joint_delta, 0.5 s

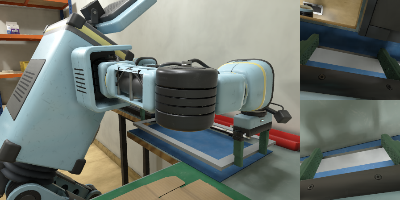R joints 124 103 -94 115 -94 89 -74, 333 -561 48, -1 -4 -100, -100 8 0, 110. L joints 125 -2 -96 100 92 -87 7, 372 -83 43, 0 6 -100, 100 -8 0, 110. Torso joints 340. Base. Camera -221 -806 332, 61 77 -22, 78 -62 -2

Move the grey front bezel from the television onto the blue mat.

R466490463501501429497500 L462492476490452545515500 B500500500
